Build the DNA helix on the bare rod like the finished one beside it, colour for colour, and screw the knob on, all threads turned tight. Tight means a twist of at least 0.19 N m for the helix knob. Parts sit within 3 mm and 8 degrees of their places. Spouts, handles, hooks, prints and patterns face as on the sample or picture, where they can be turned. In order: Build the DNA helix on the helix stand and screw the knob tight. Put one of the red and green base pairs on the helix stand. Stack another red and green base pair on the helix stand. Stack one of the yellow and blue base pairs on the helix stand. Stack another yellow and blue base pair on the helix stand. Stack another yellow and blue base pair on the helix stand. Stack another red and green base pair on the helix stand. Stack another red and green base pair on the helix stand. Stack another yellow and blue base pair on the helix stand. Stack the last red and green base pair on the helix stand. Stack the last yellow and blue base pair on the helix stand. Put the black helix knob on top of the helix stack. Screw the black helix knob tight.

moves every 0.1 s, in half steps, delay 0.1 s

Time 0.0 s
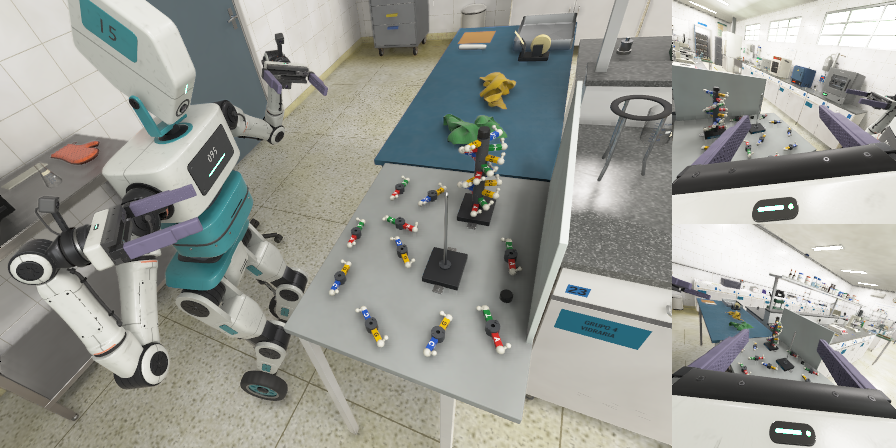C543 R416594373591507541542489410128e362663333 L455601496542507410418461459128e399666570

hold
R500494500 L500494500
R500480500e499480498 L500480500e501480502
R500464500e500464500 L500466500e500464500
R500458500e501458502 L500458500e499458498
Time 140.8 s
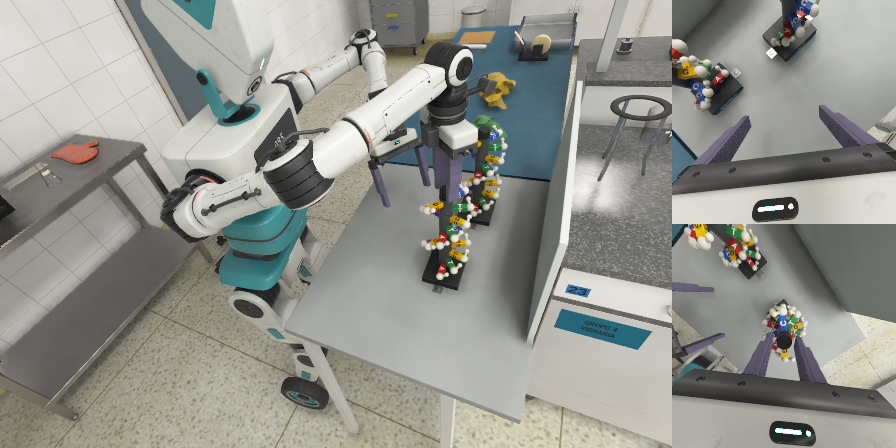C543 R533630398500600500538500407039e471576358 L517671448515595471412500452127e501596542

R500500500500394500500
R500500500500394500500
R500502500500394500500
R500500500500394500500
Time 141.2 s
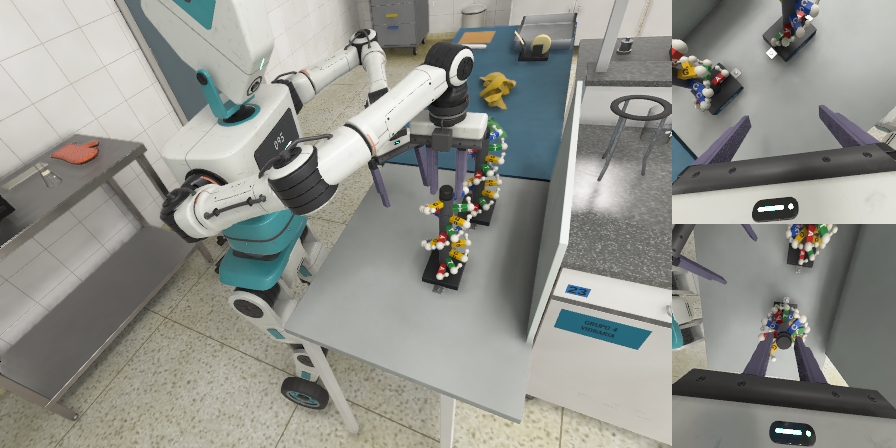C543 R533630398500600500593500464039e472578357 L517671448515595471412500452127e501596542

R500500500500394500500
R500500500500394500500
R500500500500394500500
R500500500500394500500
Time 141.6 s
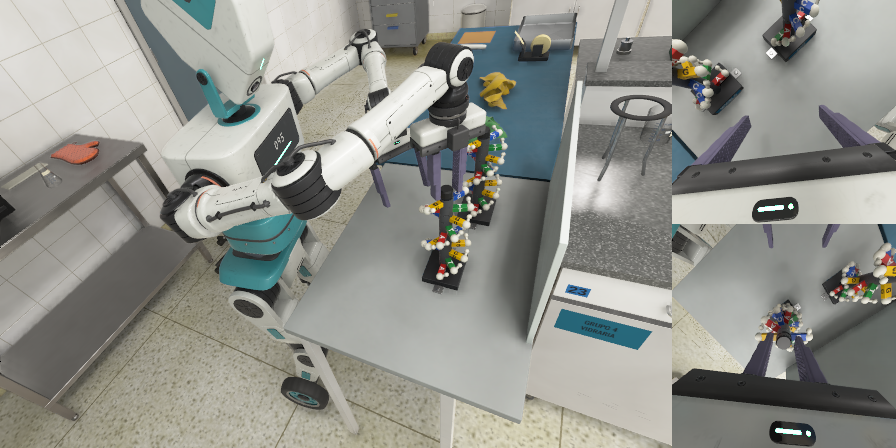C543 R533630398500600500591500542039e472580357 L517671448515595471412500452127e501596542

R500500500500408500500e501498502
R500500500499426498500
R500500500499456498500
R500500500500484500500
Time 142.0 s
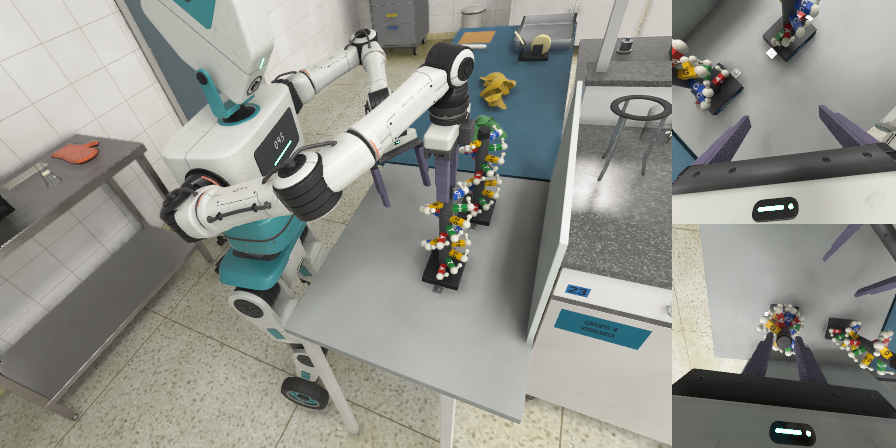C543 R533630398500600500543500590039e473581356 L517671448515595471412500452127e501596542

hold
R500500500500500500484
hold
hold
hold
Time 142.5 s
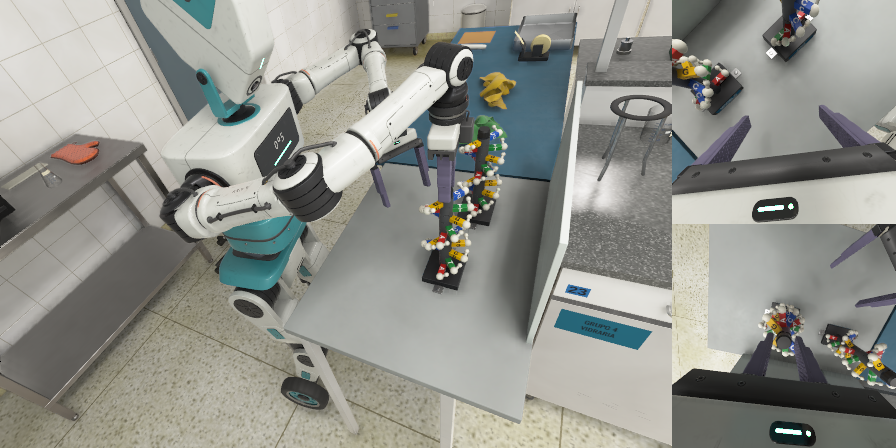C543 R533630398500600500536500593039e473581356 L517671448515595471412500452127e501596542

hold
R500500500500500500493
R500500500500502500500
R500500500500522500500
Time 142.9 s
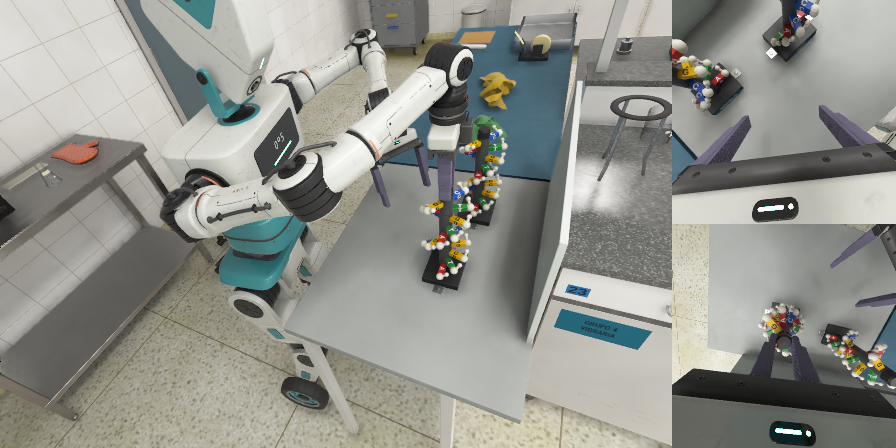C543 R533630398500600500536500593027e473581356 L517671448515595471412500452127e501596542

R500500500500546500500
R500500500500570500500
R500500500500590500500
R500500500500600500500
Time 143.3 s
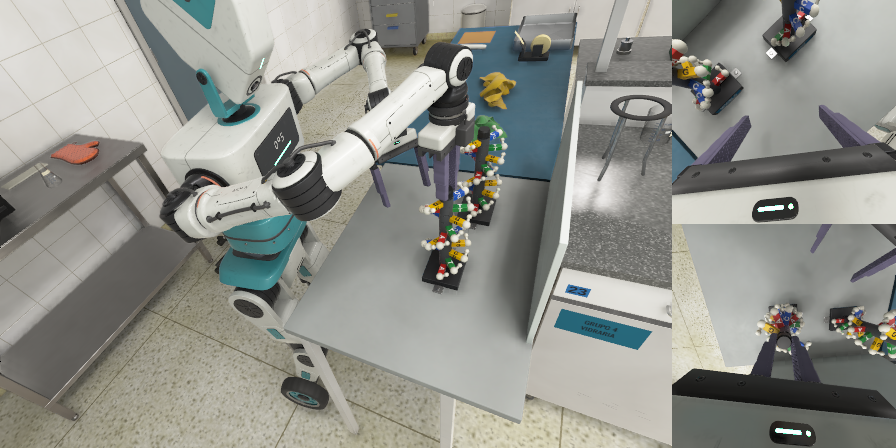C543 R533630398500600500570500571027e472580356 L517671448515595471412500452127e501596542

R500500500501602502500
R501500502501600502500
R501502502500600500500
R501502502500602500500
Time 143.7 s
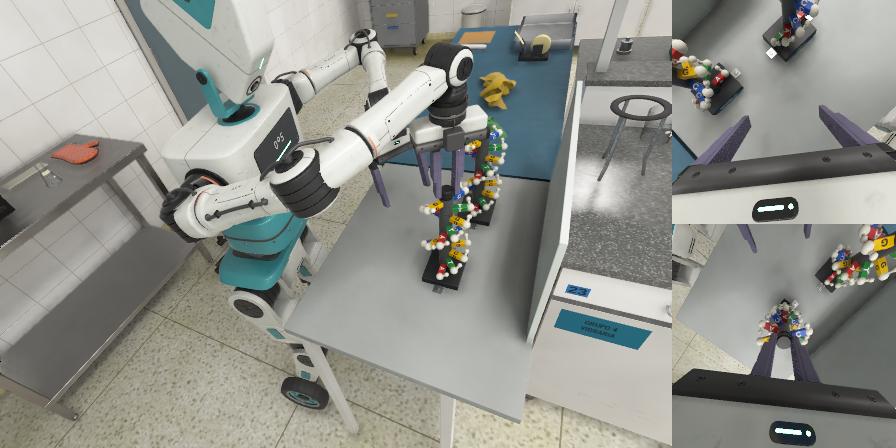C543 R533630398500600500600500502027e472579357 L517671448515595471412500452127e501596542

R501502502500602500500
R501502502500602500500
R501502502500602500500e494488502
R501502502500600500500
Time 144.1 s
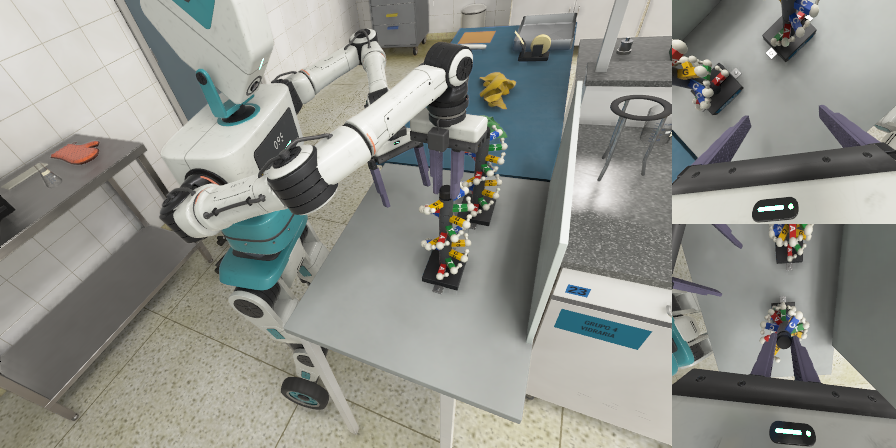C543 R533630398500600500573500432027e472578357 L517671448515595471412500452127e501596542

R501502502500600500500
R501502502502602499500
R501502502502602499500
R501502502500600500500
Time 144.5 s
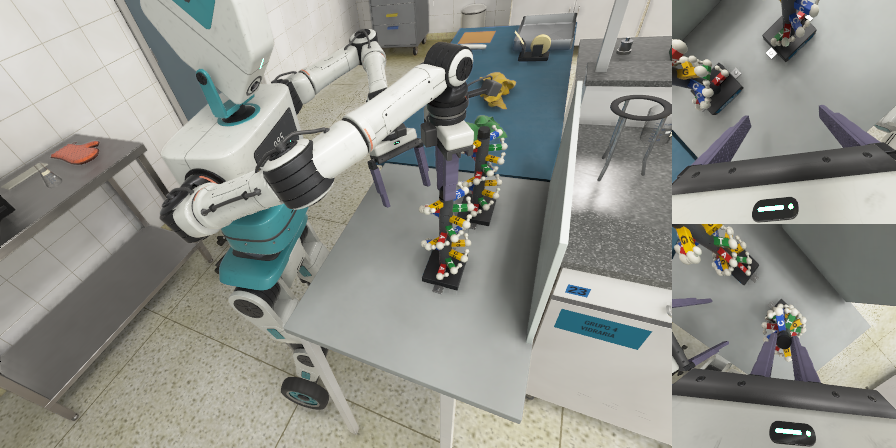C543 R533630398500600500514500401027e471575358 L517671448515595471412500452127e501596542

R501502502500600500500
R501502502502602499500e492482503
R501502502502600499500
R501502502502586499500
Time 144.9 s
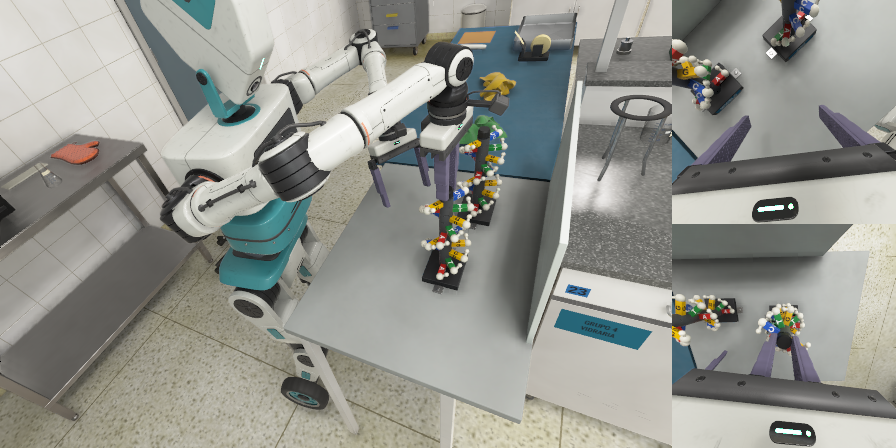C543 R533630398500600500434500425027e470572359 L517671448515595471412500452127e501596542

R501502502500572500500
R500502500500566500500
R500500500502564499500
R500500500502564499500
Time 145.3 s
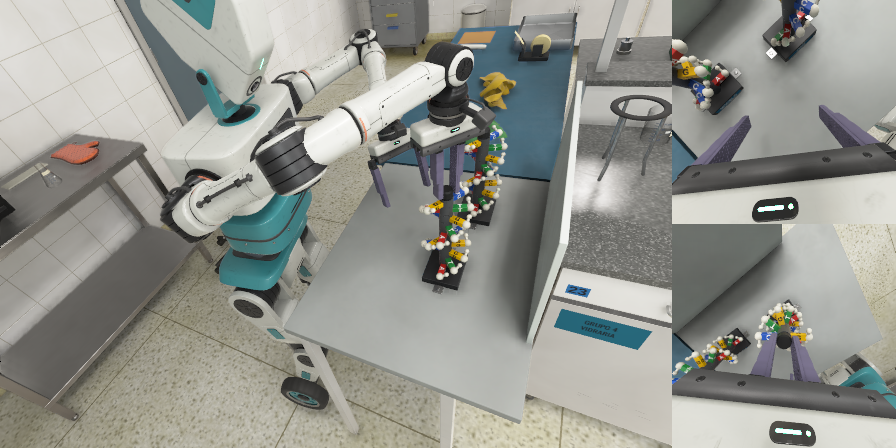C543 R533630398500600500404500471027e469570360 L517671448515595471412500452127e501596542

R500500500500564500500
R501500502500566500500
R500500500500566500500
R500500500500564500500
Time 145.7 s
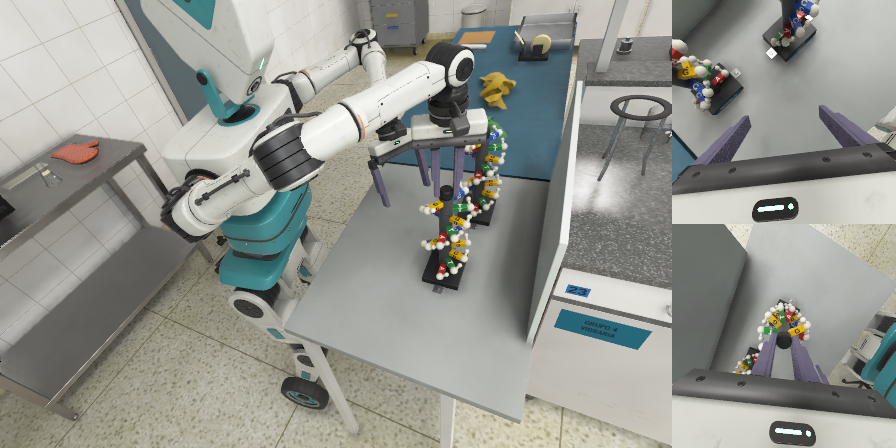C543 R533630398500600500401500514027e468569360 L517671448515595471412500452127e501596542

R500500500500566500504
R500500500500546500500
R499500498500522500500
hold
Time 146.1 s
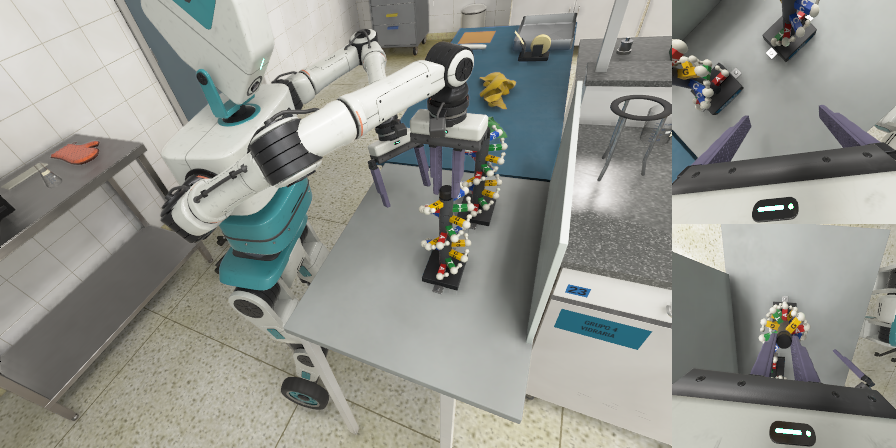C543 R533630398500600500415500553027e468567361 L517671448515595471412500452127e501596542

hold
hold
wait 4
R499500498500504500517
hold
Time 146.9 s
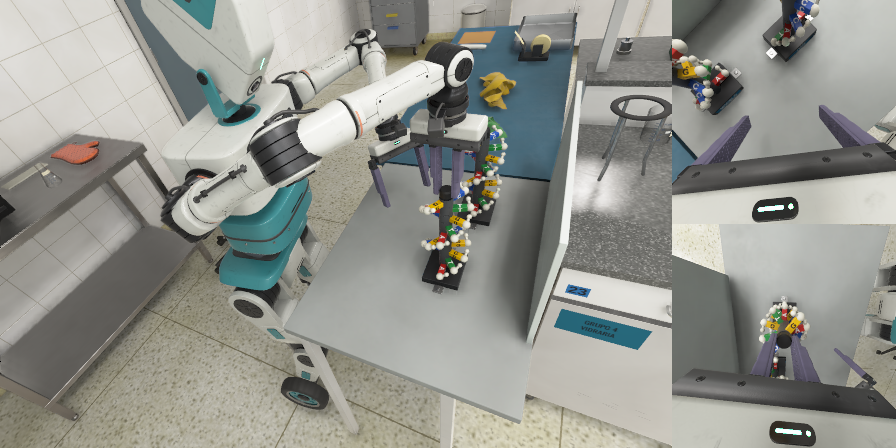C543 R533630398500600500416500554037e468567361 L517671448515595471412500452127e501596542

hold
R501500502
hold
hold
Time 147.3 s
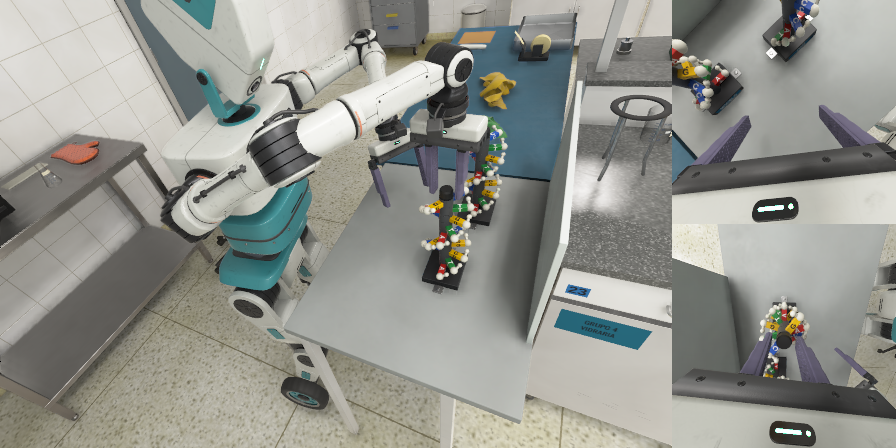C543 R533630398500600500417500555044e467567361 L517671448515595471412500452127e501596542

hold
R497482500
R490464500500498500500
R470452497500488500500
R450454493500478500500
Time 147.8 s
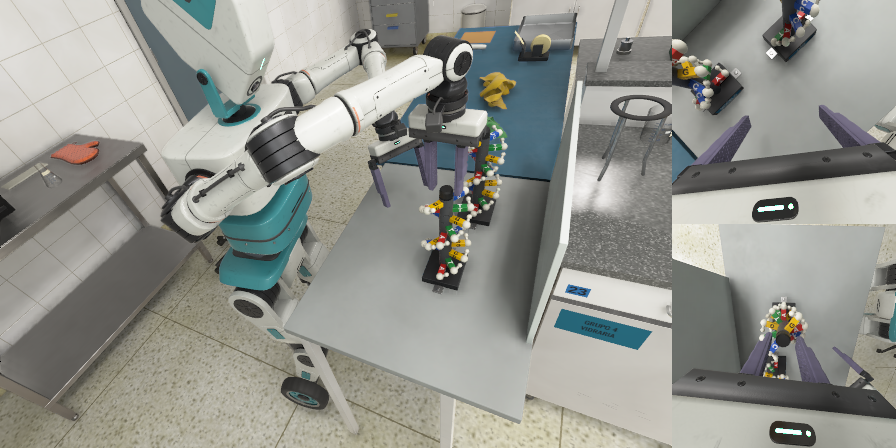C543 R532626398500600500416500555044e467566361 L517671448515595471412500452127e501596542

R438468492500472500500
R433482491500468500500
R431490492498466501500
R431490492500466503500
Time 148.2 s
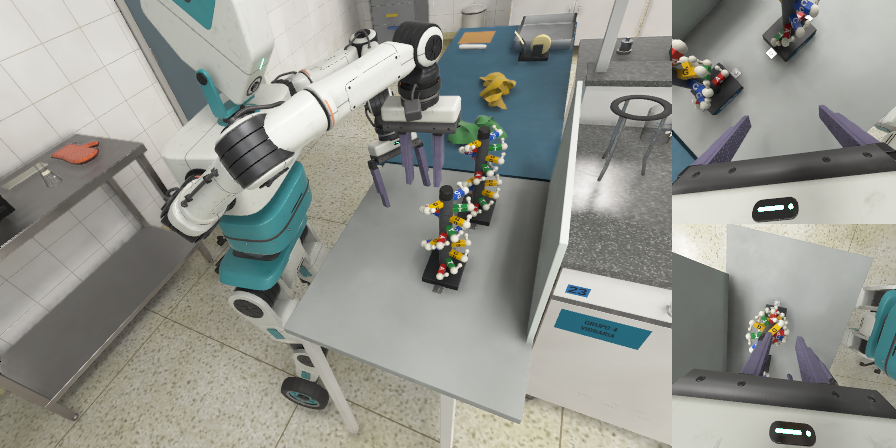C543 R519619396501600500407501537044e459560352 L517671448515595471412500453127e501596542

R434490492501468502500
R440492493501470502500
R452494493500476503500
R469496496498484501500
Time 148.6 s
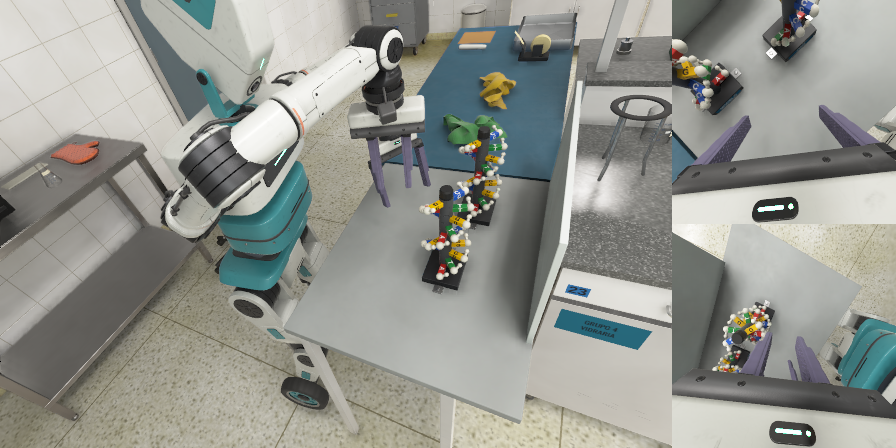C543 R505617394501600500401501513044e451558343 L517671448515595471412500453127e501596542

R486498498
R496500501
R498500501501500502500
R500500500
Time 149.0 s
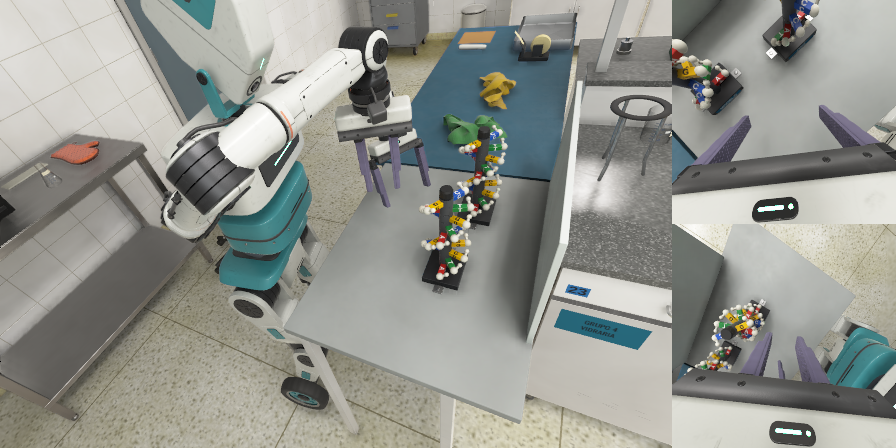C543 R501616394501600499400501506044e449558341 L517671448515595471412500452127e501596542

hold
hold
hold
hold
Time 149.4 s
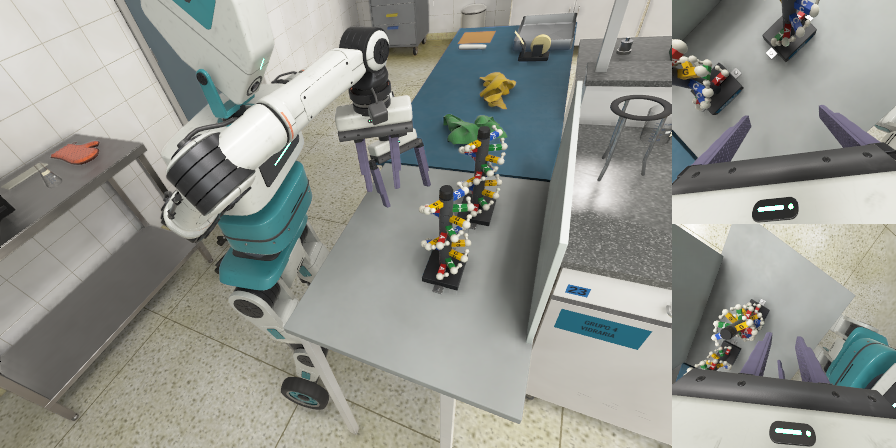C543 R501616394500600500400500506044e449558340 L517671448515595471412500452127e501596542

hold
hold
hold
hold
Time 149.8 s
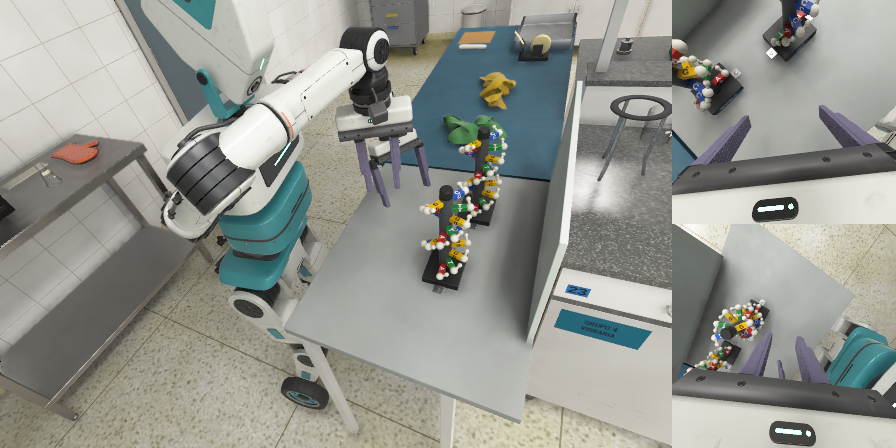C543 R501616394500600500400500506044e449558340 L517671448515595471412500452127e501596542

hold
hold
hold
hold
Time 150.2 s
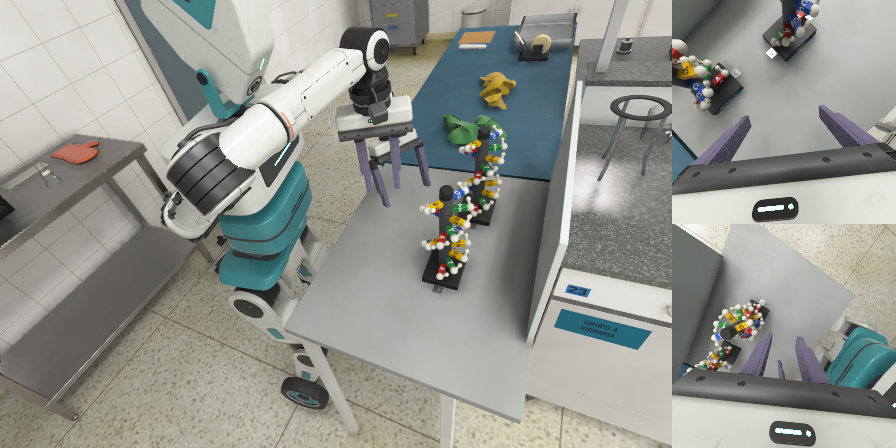C543 R501616394500600500400500506044e449558340 L517671448515595471412500452127e501596542

done
